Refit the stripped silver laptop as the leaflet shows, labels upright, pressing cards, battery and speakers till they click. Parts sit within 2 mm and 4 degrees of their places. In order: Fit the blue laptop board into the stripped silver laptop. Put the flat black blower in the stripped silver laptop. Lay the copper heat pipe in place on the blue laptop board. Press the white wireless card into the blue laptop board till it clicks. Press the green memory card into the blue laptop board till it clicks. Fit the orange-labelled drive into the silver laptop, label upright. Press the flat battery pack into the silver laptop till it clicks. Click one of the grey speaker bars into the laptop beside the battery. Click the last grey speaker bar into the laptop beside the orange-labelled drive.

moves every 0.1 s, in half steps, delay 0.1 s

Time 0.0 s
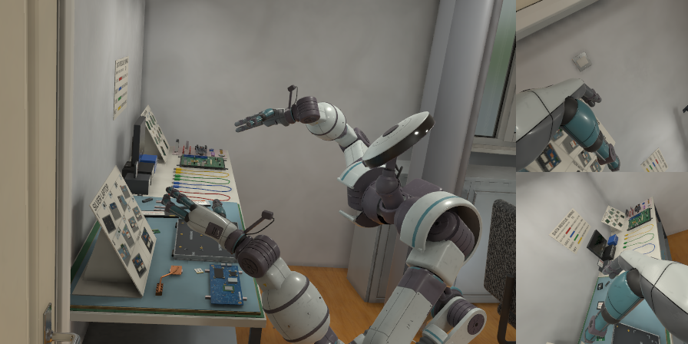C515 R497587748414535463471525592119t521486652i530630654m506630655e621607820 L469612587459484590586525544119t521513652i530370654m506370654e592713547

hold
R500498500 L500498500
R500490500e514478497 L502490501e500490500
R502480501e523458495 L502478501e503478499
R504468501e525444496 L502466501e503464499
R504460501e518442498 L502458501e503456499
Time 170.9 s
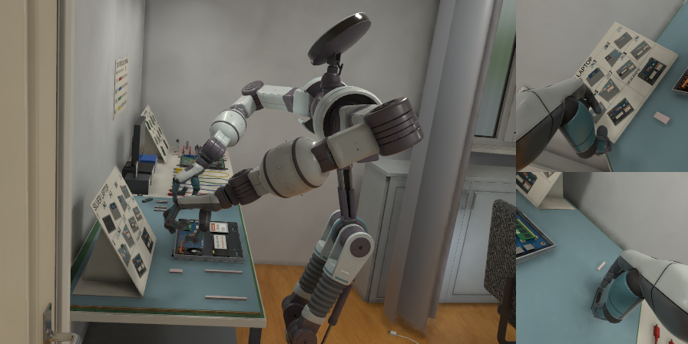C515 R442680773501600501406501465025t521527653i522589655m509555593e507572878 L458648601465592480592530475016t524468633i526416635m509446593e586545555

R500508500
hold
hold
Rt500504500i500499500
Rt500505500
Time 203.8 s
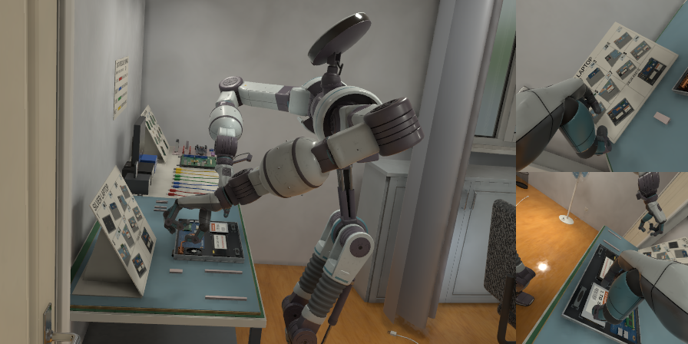C515 R488665722500600499506499400028t521524653i522592655m509554593e480567853 L458648601465592480592530475016t524468633i526416635m509446593e586545555

hold
hold
R495494507500504500500t501498500i500502500 Lt500502500i499498500
R493486514499508502500 Lt500505500i499495500
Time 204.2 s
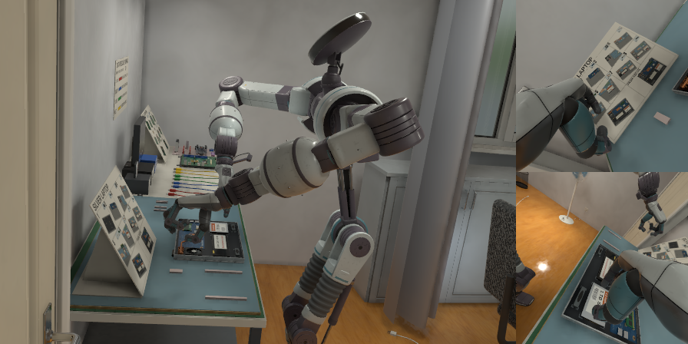C515 R488665722500600499506499400028t521524653i522592655m509554593e480567853 L458648601465592480592530475016t524468633i526416635m509446593e586545555

R486474527497516503500t500495500i499505500 Lt500509501i499492500
R483466536496526505500t500498500i500502500 Lt499510506i498490506
R477458547495538507500t500496500i500504500 Lt497510512i498493509
R477454553497546508500t500494500i500506500 Lt497510515i497490515
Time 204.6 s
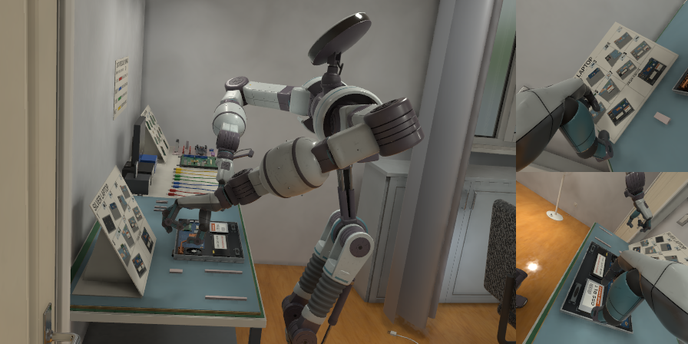C515 R485660727498600498492498400034t521521653i521596655m509554593e486567860 L458648601465592480592530475032t523478637i524406639m509446593e586545555

R474454554495550509500t500491500i500509500 Lt499508513i498490513
R473456552495552509500t500489500i500510500 Lt500510508
R474466542495546507500t500489500i500511500e555510543 Lt502511504i500490503
R485482524499528504500t500489500i500511500 Lt502510501i500489501
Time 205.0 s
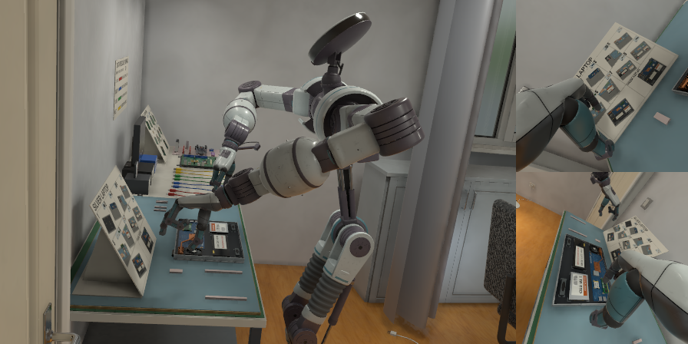C515 R480650738492600496459493409050t521510653i521606655m509554593e502571874 L458648601465592480592530475051t521491653i521394654m509446593e586545555

Rt500489500i500511500 Lt500511500i500488500
R498502499t500489500i500510500 Lt499512500i501490500
Rt500490501i500507500 Lt499511499i501491499
Rt500490499i500509498 Lt500510498i501491498
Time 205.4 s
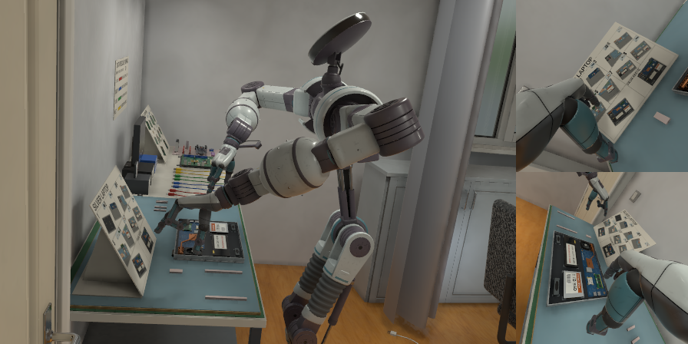C515 R478649740491600497452493412072t521495653i521622655m509554593e505571877 L458648601465592480592530475074t522506654i521377655m509446593e586546555

Rt500493499 Li500495498
hold
Ri500503499
Li500499500
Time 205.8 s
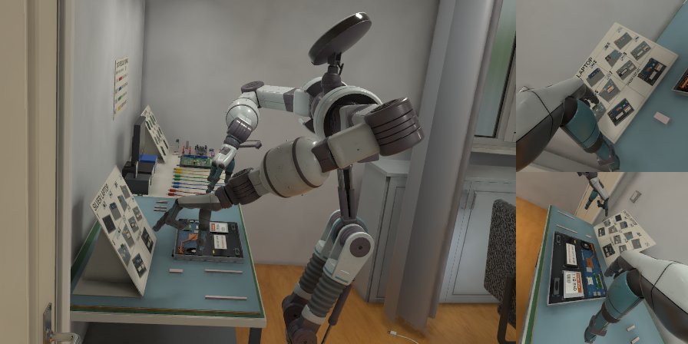C515 R478649740490599497452493412084t521487652i521626654m509554593e505571877 L458647601465592480592530475085t522514652i522371653m509446593e586545555

hold
hold
hold
hold
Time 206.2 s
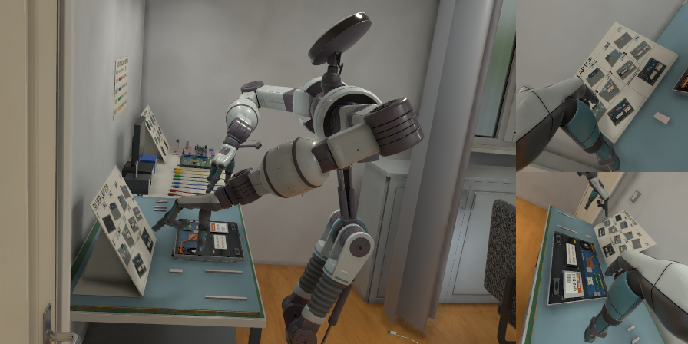C515 R478649740491600497452493412084t521487652i521628653m509554593e505571877 L458648601465592480592530475085t522514652i522370653m509446593e586545555

hold
hold
hold
hold
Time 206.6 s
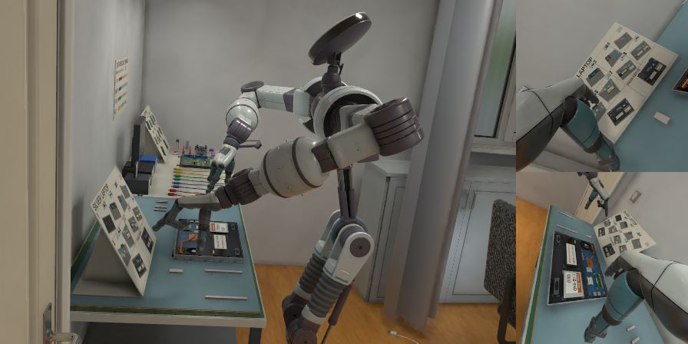C515 R478649740491600497452493412084t521487652i521628653m509554593e505571877 L458648601465592480592530475085t522514652i522370653m509446593e586545555

hold
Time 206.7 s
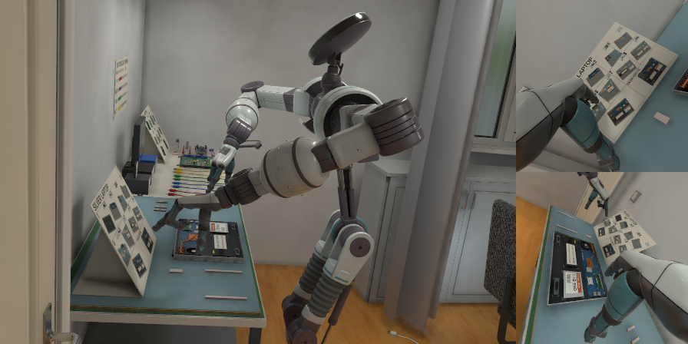C515 R478649740491600497452493412084t521487652i521628653m509554593e505571877 L458648601465592480592530475085t522514652i522370653m509446593e586545555

hold
hold
hold
hold
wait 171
done
